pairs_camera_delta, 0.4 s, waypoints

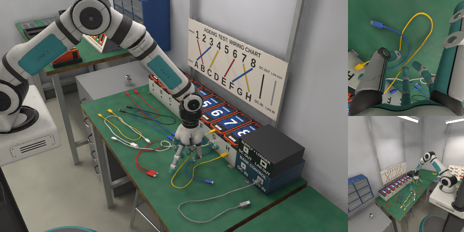R 56 151 1186, 0 83 56, -62 -44 65, 32, tips 0 -24 147, 113 -37 129, 14 20 146, -14 20 146, -110 -36 132. Base. Camera 861, -1 -82 -57

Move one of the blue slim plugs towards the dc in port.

position x=-97 y=-84 z=+102 rotation rx=-1.7 ry=+18.1 rz=+14.4 grip=+1 thumb thumb_x=+0 thumb_y=+1 thumb_z=+0 index index_x=+0 index_y=+0 index_z=+0 middle middle_x=-1 middle_y=-1 middle_z=+0 ring ring_x=+0 ring_y=-1 ring_z=+0 little little_x=-5 little_y=-1 little_z=-5
